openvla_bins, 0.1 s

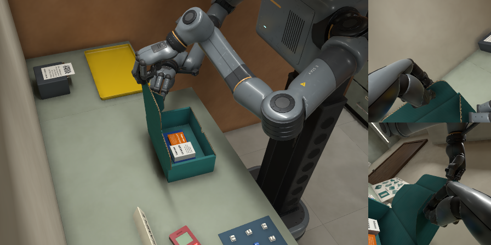R -79 -71 1233, -26 95 -17, -12 -20 -97, 0, tips 16 46 122, 24 52 124, 6 48 122, -14 43 56. L -116 -129 1105, -25 73 63, 91 -4 41, 0, tips 16 -40 122, 24 -52 125, 6 -53 123, -13 -42 57. Base. Camera 979, 5 -71 -70

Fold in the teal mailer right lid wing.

126 132 124 127 135 135 0 128 128 128 128 128 128 128 128 128 128 128 128 128 128 128 128 128 128 1 128 128 128 128 128 128 128 128 128 128 128 128 128 128 128
